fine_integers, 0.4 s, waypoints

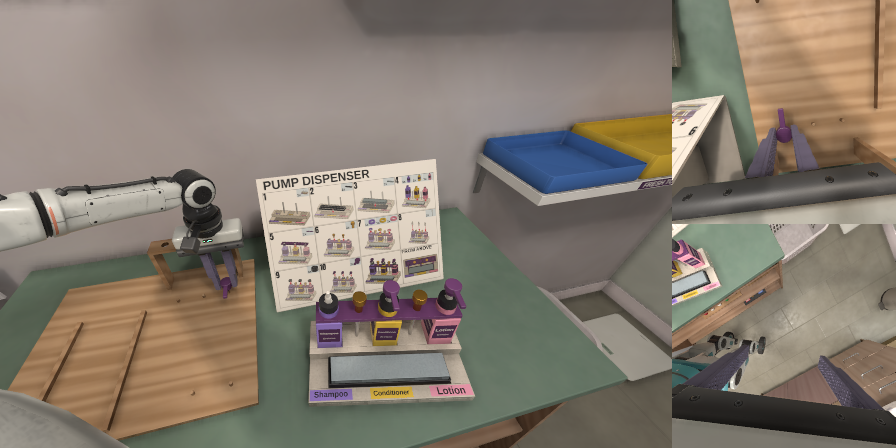R 297 -412 387, 0 0 -100, 0 -100 0, 128. L 446 476 50, 0 0 -100, -64 77 0, 26. Base. Head 26 38. Camera 148 38 585, 71 34 -62, 44 -90 0
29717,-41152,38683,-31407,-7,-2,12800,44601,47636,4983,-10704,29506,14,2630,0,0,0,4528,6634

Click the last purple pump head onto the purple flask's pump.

29703,-41172,38677,-31405,-7,-3,12800,44440,43699,13354,-9964,29795,-5,1230,-4,-6,-1,4521,6633
